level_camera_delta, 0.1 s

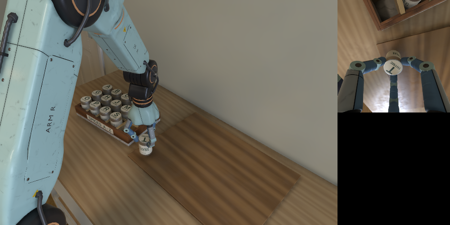R -70 590 608, 0 100 1, 100 0 1, 38, tips 0 -28 146, 22 13 146, -23 13 146. Base. Camera 678, 1 62 79, 100 -1 0

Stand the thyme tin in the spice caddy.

R500468501500498500485t500516494i480488490m520489490 B500500500
